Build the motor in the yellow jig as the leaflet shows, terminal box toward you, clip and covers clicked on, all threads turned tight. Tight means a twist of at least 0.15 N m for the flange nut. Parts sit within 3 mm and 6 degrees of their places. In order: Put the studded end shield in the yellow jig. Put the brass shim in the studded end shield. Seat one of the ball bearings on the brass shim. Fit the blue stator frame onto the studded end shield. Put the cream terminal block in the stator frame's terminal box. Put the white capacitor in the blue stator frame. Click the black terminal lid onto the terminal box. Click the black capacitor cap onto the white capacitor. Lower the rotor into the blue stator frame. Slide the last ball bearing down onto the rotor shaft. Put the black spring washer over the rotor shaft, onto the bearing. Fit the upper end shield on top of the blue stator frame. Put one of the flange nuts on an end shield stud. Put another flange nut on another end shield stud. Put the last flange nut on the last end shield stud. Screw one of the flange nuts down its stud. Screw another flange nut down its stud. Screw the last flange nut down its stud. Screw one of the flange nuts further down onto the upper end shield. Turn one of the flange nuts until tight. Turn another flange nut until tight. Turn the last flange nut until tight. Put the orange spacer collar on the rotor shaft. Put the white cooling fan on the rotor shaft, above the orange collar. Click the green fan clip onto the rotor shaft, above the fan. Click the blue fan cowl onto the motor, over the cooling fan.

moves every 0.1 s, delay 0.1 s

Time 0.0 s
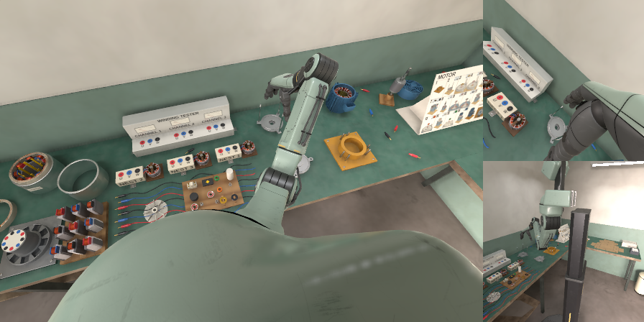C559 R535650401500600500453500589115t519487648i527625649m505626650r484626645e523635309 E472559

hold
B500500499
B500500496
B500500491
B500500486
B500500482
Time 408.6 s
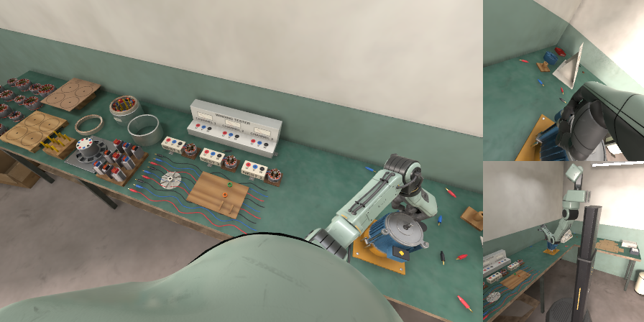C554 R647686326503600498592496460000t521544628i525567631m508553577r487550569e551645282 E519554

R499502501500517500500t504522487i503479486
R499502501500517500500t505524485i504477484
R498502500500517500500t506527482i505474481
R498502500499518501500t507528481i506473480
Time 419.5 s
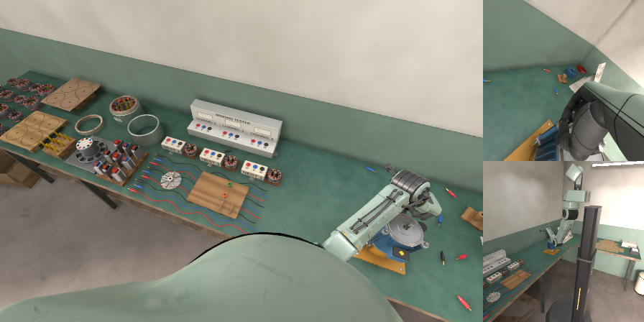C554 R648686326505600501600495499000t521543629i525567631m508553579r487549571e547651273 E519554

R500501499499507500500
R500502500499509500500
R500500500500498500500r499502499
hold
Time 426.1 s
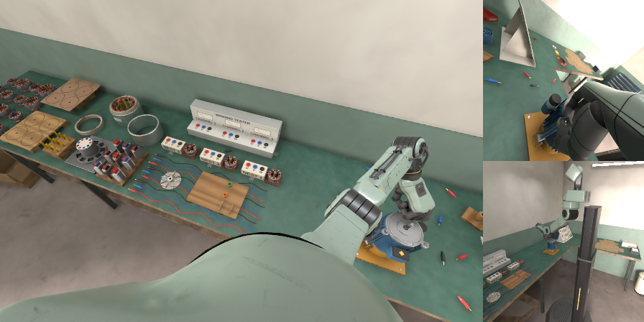C554 R647686326502600497540496408006t522538629i524574629m508553584r486550576e565623298 E519554

R499499499i499503502m500500504
R498498498
R495498497
R492497495
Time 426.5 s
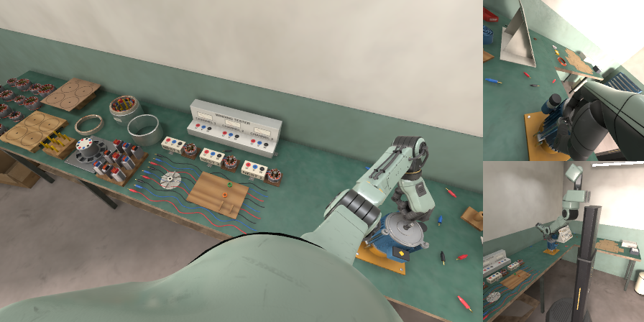C554 R646686326502600497540496409006t522538629i524575630m508552589r487548579e565624297 E519554

R491498495i499502502
R493499496i499501501
Ri500499500
Ri500498500
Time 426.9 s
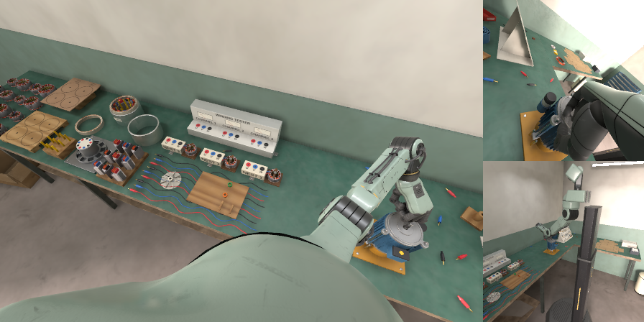C554 R643685325502600497540496408007t522538629i523577631m508553589r487548579e563628296 E519554

R500500500
Ri500498500
R500500500500499500500
R501499500500492500500i500499499
R502498501500482500500
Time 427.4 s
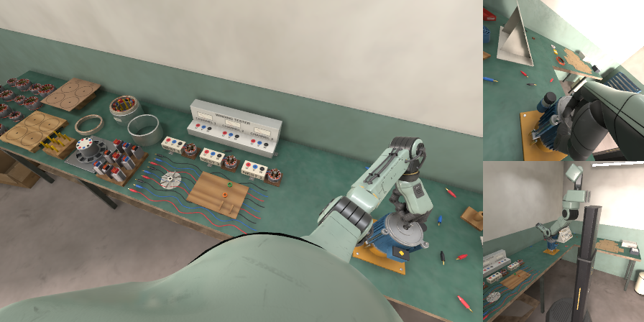C554 R643685325501600497540496409006t522538629i524574631m508553589r487548579e562629296 E519554

R502498501500476499500
R502499501500473499500
R503500500500472499500
R504501500500471500500r500500501
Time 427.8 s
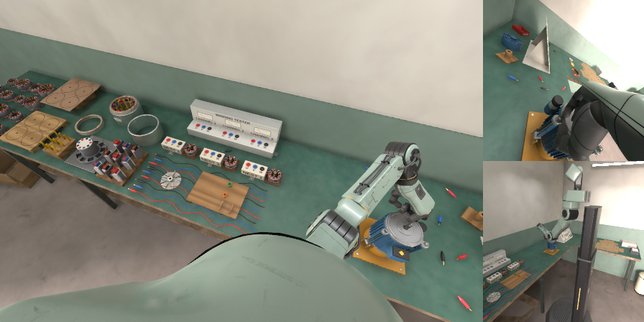C554 R644684325503600497568496427005t522538629i524574630m508553589r487548579e555638289 E519554

R503501501500471500500
R503500500500472499500
R503500500501472499500
R503500501501472499500
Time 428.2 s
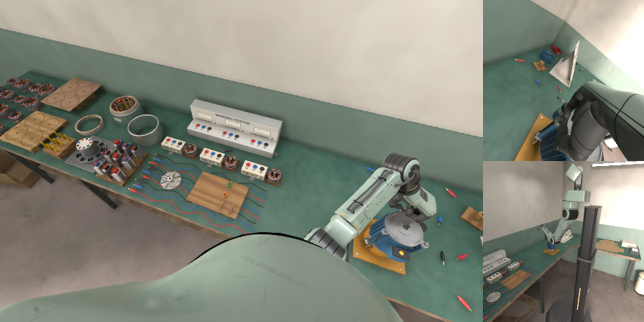C554 R646684326504600498593495463005t522538629i524574630m508553589r487548580e549647280 E519554

R503500500500472500500
R503500501500472500500
R503502501501475500500
R503505500501479500500
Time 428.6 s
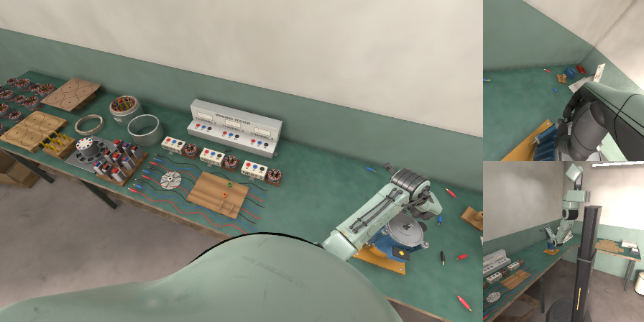C554 R647684326505600500600495506005t522538629i524574630m508553589r487548580e547651273 E519554

R501504500501487500500
hold
R500500500
hold
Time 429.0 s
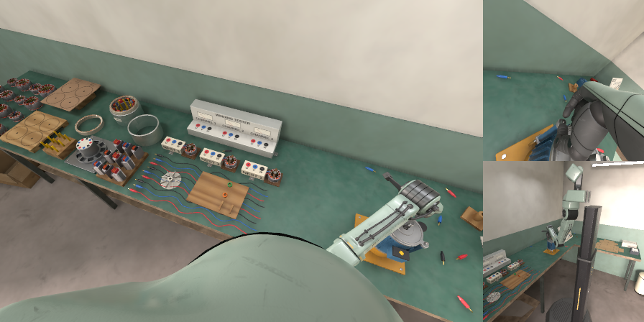C554 R648686326505600501596495526005t522538629i524574630m508553589r487548580e547652270 E519554

Rt500501500i500499500
Rt500504499i500496500
Rt500505499i500495500
R501500500t500504500i500495500
Rt500499500i500495500
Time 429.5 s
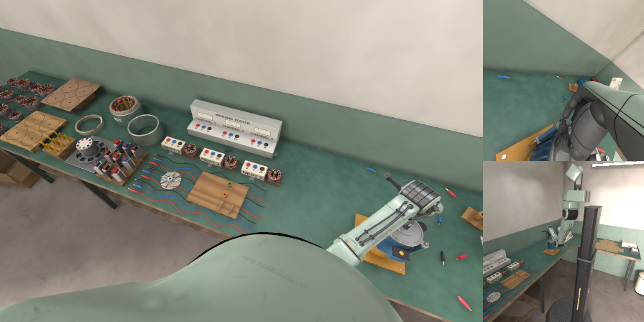C554 R648686326505600502597495526001t522541628i524571631m508553589r487548580e547652269 E519554

R500500500t500498500i500495500
Ri501495500
Rt501509496i501492495m500500499r500500499
Rt503521490i504483488m500500496r500500496
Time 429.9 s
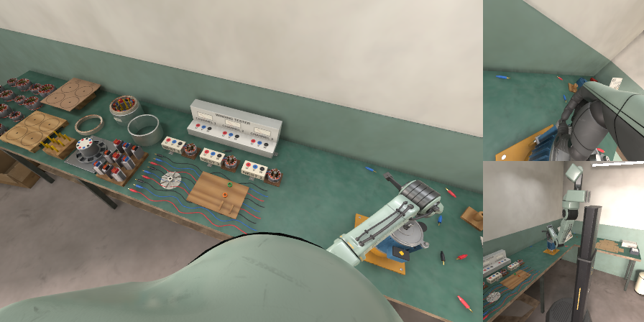C554 R648686326505600502597495526000t522540629i525566631m508553589r487548580e547652269 E519554

R499501500499507500500t505529482i506476480
R499501500500514500500t505529481i506475479m500500496r500500496
R499501500500518500500t505530481i506473479m500500496r500500497
R499501500500519500500m500500496r500500497
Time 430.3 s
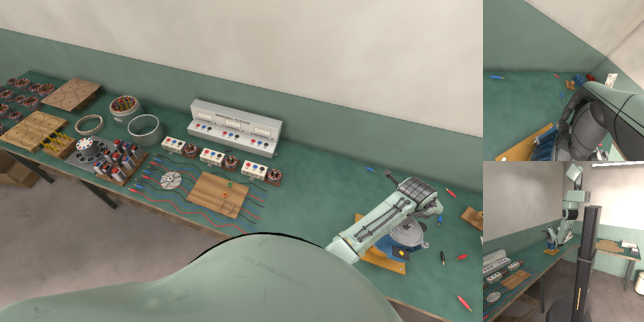C554 R648686326505600501599495515000t521542628i525566631m508553585r487548576e547652271 E519554

R499502500500519500500t506530480m500500496r500500497
R499502499500519500500i506472478m500500496r500501497
R499503499499519501500m500500496r500501497
R499503499499519501500
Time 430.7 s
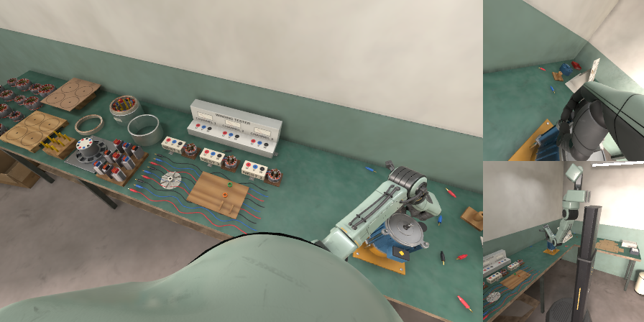C554 R648685326505600500599495487000t519543629i525566632m508553580r487548572e548650276 E519554

R499503499500513500500t509530479i506472477m500501497r500501497
hold
hold
R499502498499501501500t510526483i505475481r500501499
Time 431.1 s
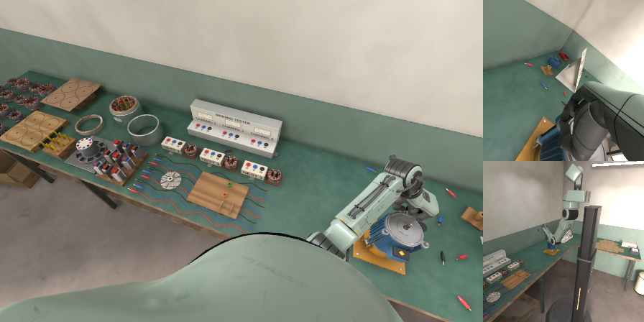C554 R648685326505600499595495469000t517543629i525566632m508554576r487550569e549647279 E519554

Rt504512494i502488493
R499501498t500499500i500499500r500500501
Ri500501500r500499501
R499500498
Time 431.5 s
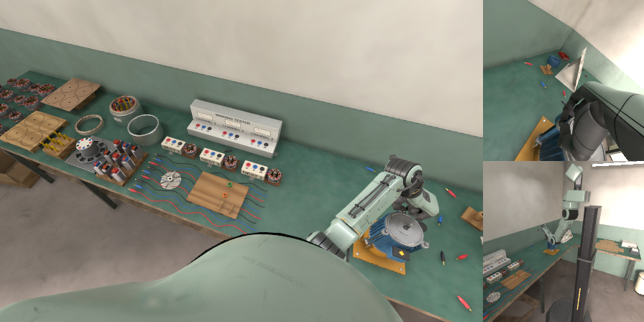C554 R648685326505600498595495469000t517543629i526566632m508554576r487551568e549647279 E519554

R499499497t500498500i500502500
R498498495t500497500i499503500
R497497494t501494500i499508499m500499503r500499502
R498497493t503496500i499507499m500499507r500499506
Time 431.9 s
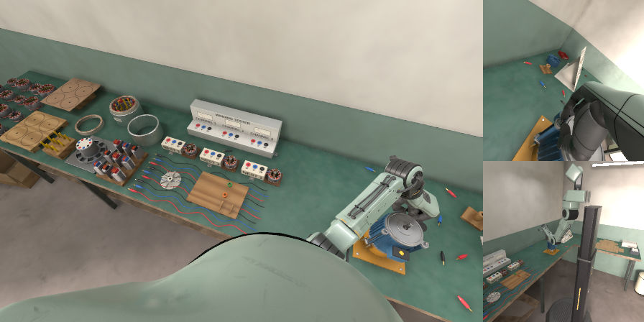C554 R647685325504600498595495469001t517541629i525569632m508554576r487550569e549648279 E519554

R498499494t504499500i499504499m500500508r500499507
R499499497i499500500m500500507r500499507
Rm499500507r500500505
R500500500t501501500
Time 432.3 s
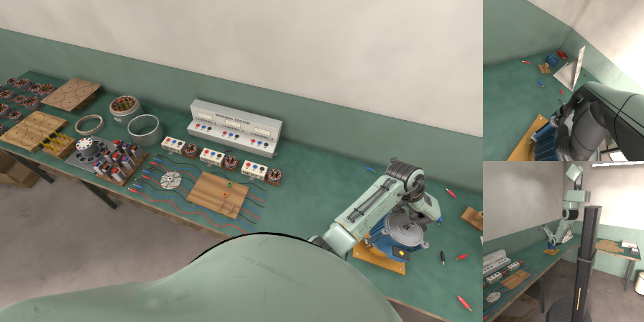C554 R647684323504600498595495469007t521538629i524575631m508553584r487548576e548649277 E519554

Rr500500502
R500498499500499500500m500500502
R501491497500494500500
R502483493500487500500
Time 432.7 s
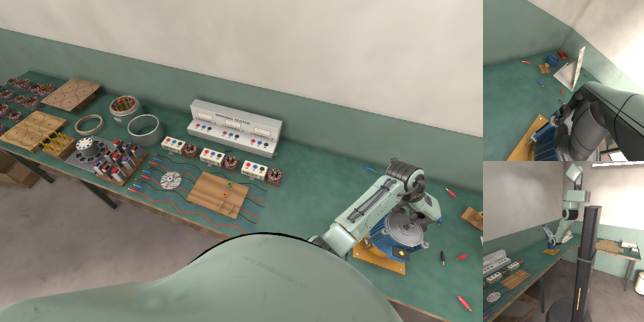C554 R647684322504600498595495469006t522538629i524574631m508552589r487548579e548649277 E519554

R503479489500480500500
R503479485500475500500
R503479484501473500500
R504479485501473500500
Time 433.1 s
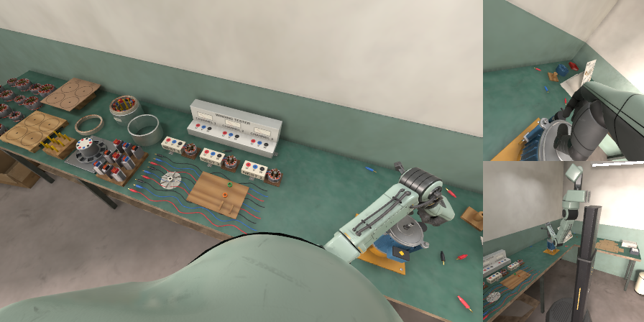C554 R648676318505600499600495497006t522538629i524574631m508552590r487548580e547651271 E519554

R504483485500473500500
R504486485500473500500
R504492485500473500500
R504498485500473500500
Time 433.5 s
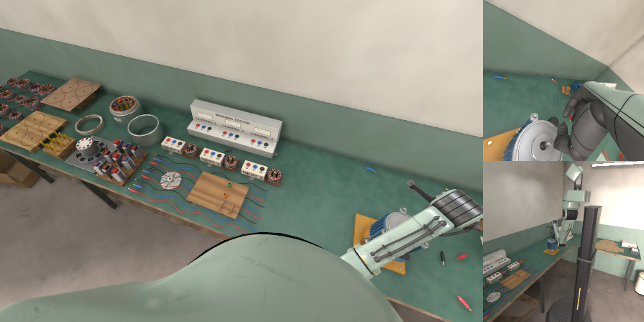C554 R649668312505600502592495538006t522538629i524574631m508552590r487548580e551652264 E519554

R504507485500473501500
R504514485500473501500
R504519485501474500500
R504521485501474500500
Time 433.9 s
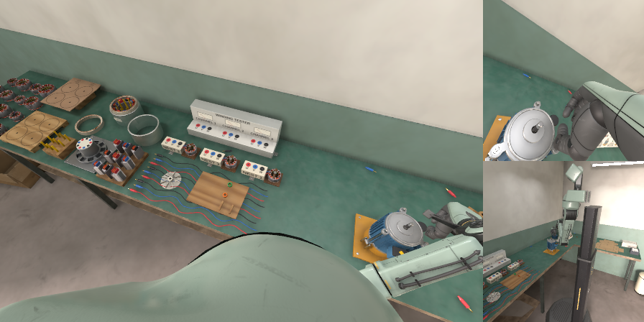C554 R651670305504600503569495572006t522538629i524574631m508552590r487548580e556650257 E519554

R504522485500473500500
R504521486500474500500
R503520489500479500500
R502518493500486500500
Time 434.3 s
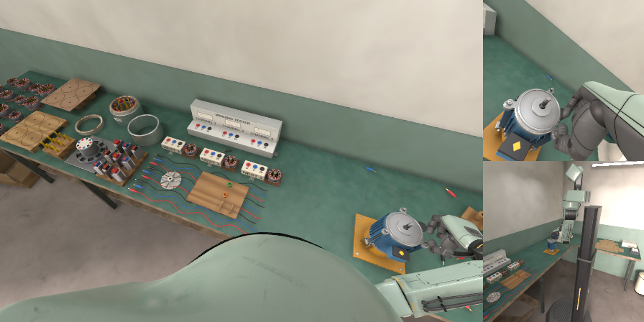C554 R653680299502600505535495593006t522538629i524574631m508552590r487548580e563646253 E519554

R501513497500493500500
R500507499
R500502500
R499501500
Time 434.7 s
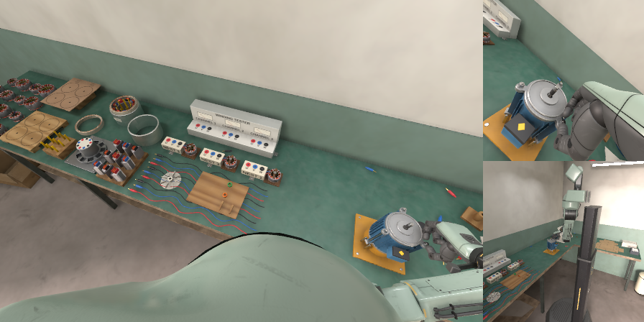C554 R653686297501600505522494597006t522538629i524574631m508552590r487548580e567643251 E519554

hold
Ri500499499
Rt500501500i500498500
R499500500499500500500t501504500i501495500
hold
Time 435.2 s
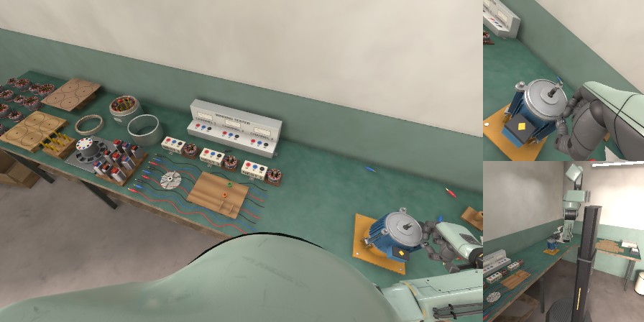C554 R653686297502600505523495597005t522538629i524574631m508552590r487548580e566644251 E519554

Rt500504500i501494500
Rt500498500i501495500
Ri500495500
Rt501505497i501495497m500500499r500500499
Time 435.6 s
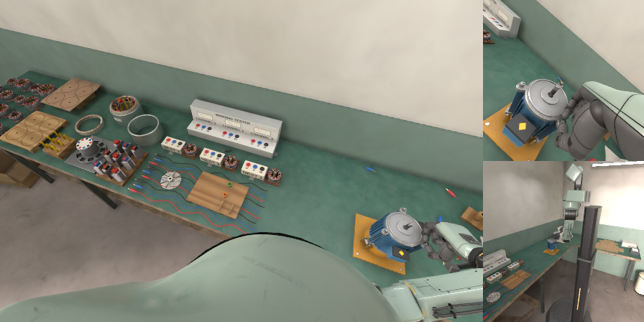C554 R653686297502600504523495597000t522542629i525568631m508552590r487548580e566644252 E519554

Rt502518491i503485489m500500497r500501497
R500500499500501500500t504527483i506477481m500500496r500500496
R500500499500508500500t504529482i506475481m500500496
R500500499500515500500t504530481i506473480m500500496r500500497
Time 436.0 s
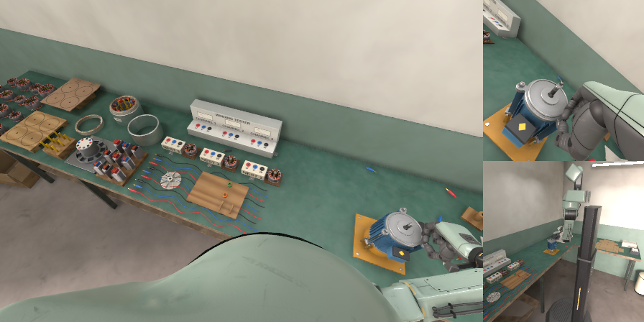C554 R653686297501600504523495597000t522542628i525566630m508553587r487549577e566644252 E519554

R500501499500518500500t505530481m500500496r500500497
R500501499500518500500m500500496r500500497
R500502499500518500500i506473478m500500496r500500497
R500502499500518500500m500500496r500501497
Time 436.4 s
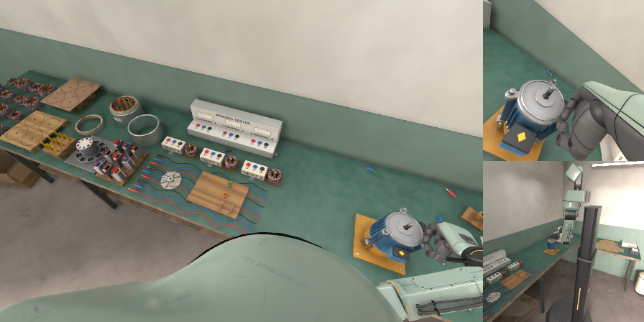C554 R653686297502600504546496589000t522543629i525567631m508553582r487548573e560649252 E519554

R500502499500518500500
R500502499500518500500m500501497r500501497
R500502499500518500500
R500502499500518500500
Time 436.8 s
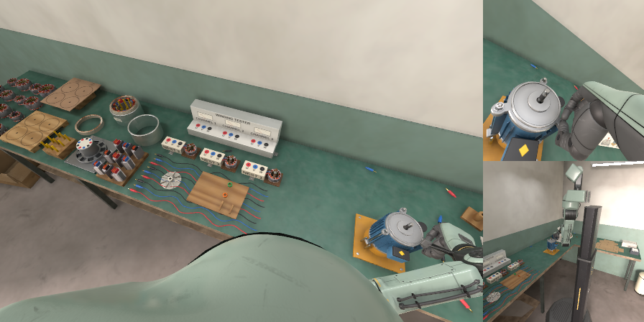C554 R653686296503600503569495573000t522543629i525567631m508553578r487549570e553653253 E519554

R500502499500518500500m500501499r499502499
R500502499500518501500
R500502499500518501500
R500502499500518500500
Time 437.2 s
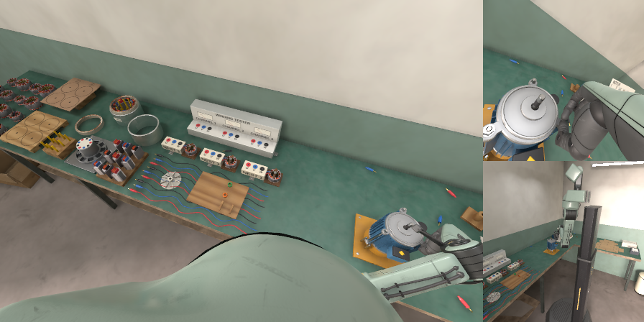C554 R653686296503600503586496551000t522543629i525567631m508554576r486551568e548655254 E519554

R499502499500518500500
R499502499500518500500
R499502499500518500500
R499502499499518500500
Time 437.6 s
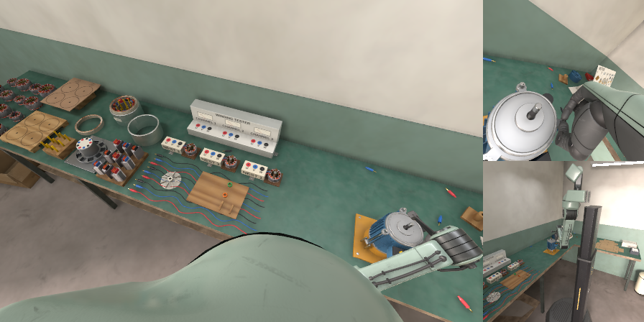C554 R653686296504600502596495526000t522543629i525567631m508554576r486552568e545656256 E519554

R499502499499518501500
R499502499500518501500
R499502499500519500500
R499502499500517500500
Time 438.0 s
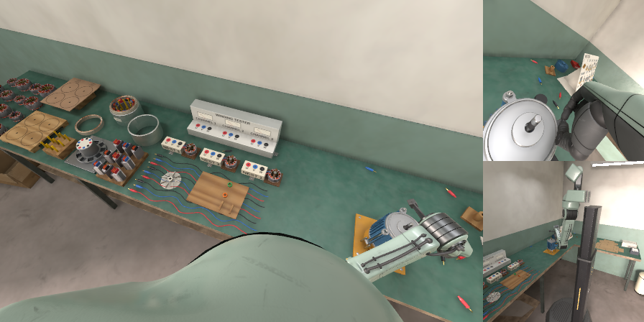C554 R653686296504600501600496499000t521543629i525567631m508554576r486552568e544656260 E519554

R499502499500510501500
R499502499499504501500
hold
hold
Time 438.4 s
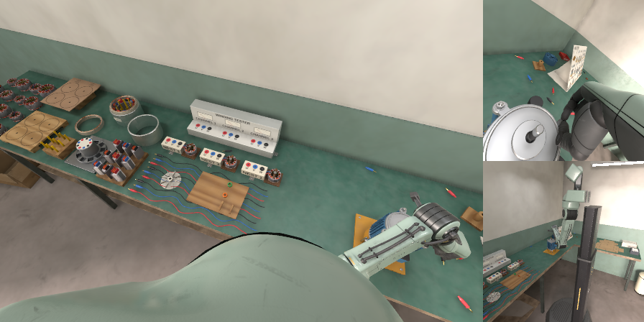C554 R653686296504600500598496482000t521543629i525567631m508554576r486552568e545655262 E519554

R499501499t505523485i504478485
Rt501508496i501492496
R499500499t500499500i499500500
Ri500501500
R499500498t500498500i500501500
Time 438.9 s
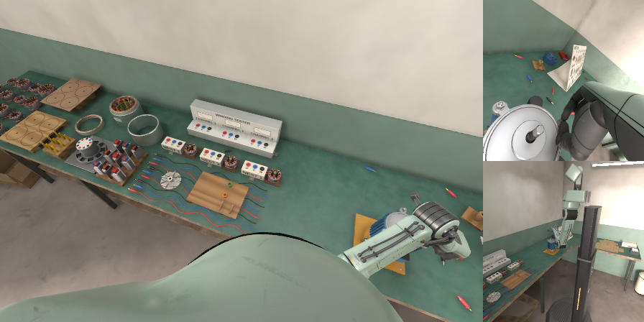C554 R653686296504600499598496482000t521543629i525567632m508554576r486552568e545655262 E519554

R499499497i501501500
R499498496t500497500i500503500
R498497494t500495500i499507499m500499504r500499503
R498497493t501497500m500498508r500499506
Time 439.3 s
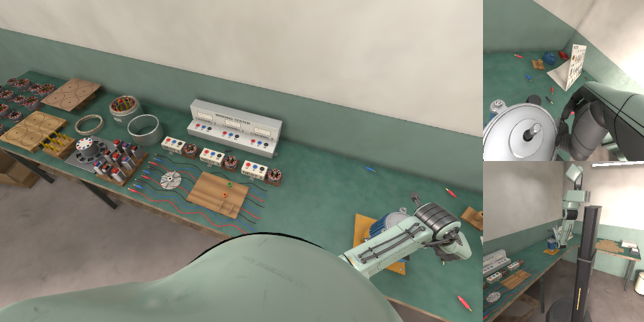C554 R652685295504600499598496482001t521541629i525569632m508554576r486552568e545655262 E519554

R499498493t501499500i499503499m500498509r500499506
Rm500499508r500499506
R500500499m500500506r501499505
Rm500500503r501498505
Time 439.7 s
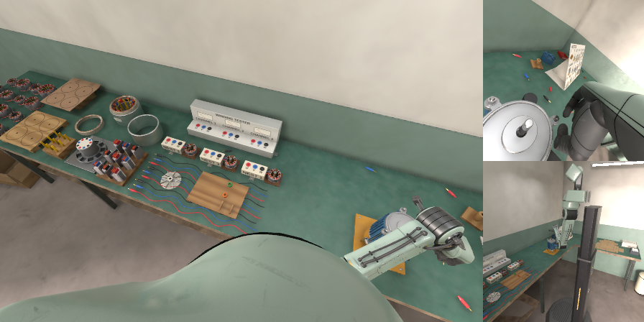C554 R652684292504600499598496482006t522538629i524575631m508552586r486550575e544656261 E519554

Rm500501502
R500500500500498500500
R500500501500489500500
R501500503501479500500
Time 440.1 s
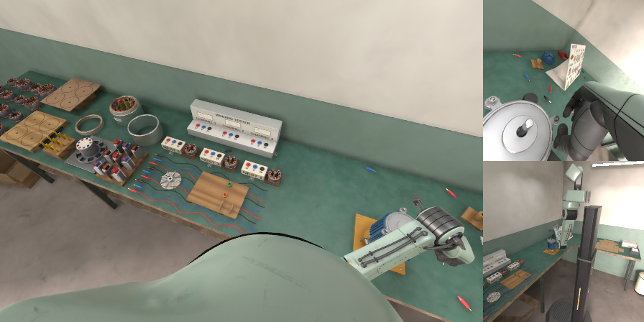C554 R652684292504600499599496484006t522538629i524575631m508553589r487548579e544656260 E519554

R501500503501474500500
R501500503500472500500
R501500503500471500500
R501500503501470500500
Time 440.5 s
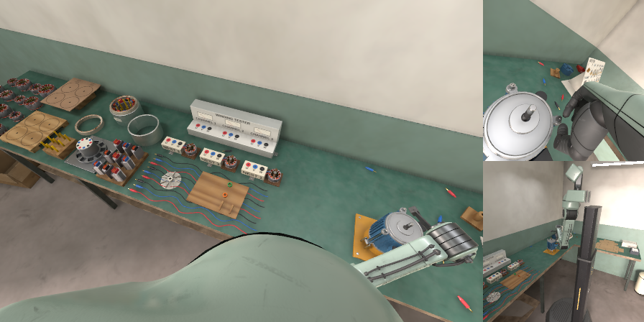C554 R652685294504600500598496520006t522538629i524575631m508553589r487548579e544656257 E519554

R502500503501470500500
R502500504501471500500
R501499504501471500500
R501500503501472500500
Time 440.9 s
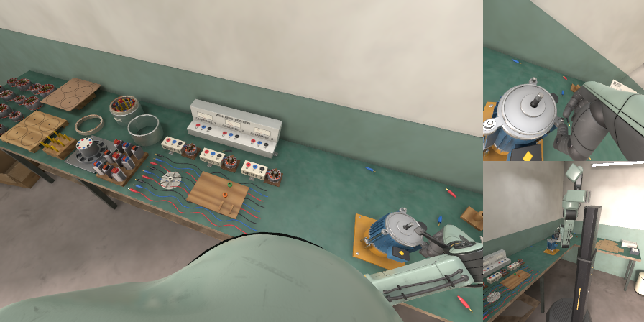C554 R653685295503600502579496561006t522538629i524575631m508553589r487548579e550654253 E519554

R501502503500475500500
R501504503500480500500
R501503501501489500500
hold
